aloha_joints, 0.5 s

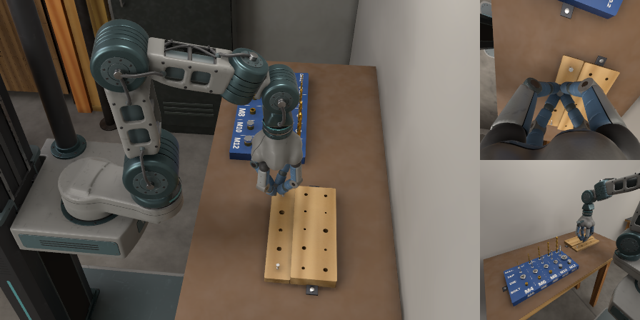R joints 10 -20 -11 127 1 65 39, 477 17 89, 0 0 -100, 88 -48 0, 8, tips 0 -14 157, 14 0 157, 0 14 157, -14 0 157. Torso joints 545. Base. Camera 510 -789 980, -9 70 -71, 99 12 -2
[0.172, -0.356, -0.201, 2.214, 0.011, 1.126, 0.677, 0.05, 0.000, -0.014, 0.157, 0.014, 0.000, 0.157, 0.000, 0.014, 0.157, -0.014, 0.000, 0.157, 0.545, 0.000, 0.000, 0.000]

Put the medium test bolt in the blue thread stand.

[0.085, -0.508, -0.227, 2.196, -0.003, 1.171, 0.550, 0.00, 0.000, -0.007, 0.153, 0.002, 0.000, 0.151, 0.000, 0.001, 0.151, -0.002, 0.000, 0.151, 0.545, 0.000, 0.000, 0.000]
